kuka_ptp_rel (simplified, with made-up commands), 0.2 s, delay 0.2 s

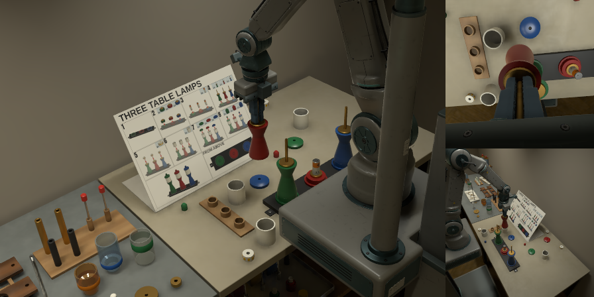R joints 3 14 11 127 -4 39 11, 433 49 1047, 0 1 -100, -1 -100 -1, 8. Torso joints 607. Base. Camera -610 907 1899, 67 -47 -57, -62 -78 -7

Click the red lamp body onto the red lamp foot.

PTP_REL {A1 4.61, A2 -3.42, A3 -2.53, A4 2.97, A5 1.16, A6 0.43, A7 -7.95}
GRIP(0.5)
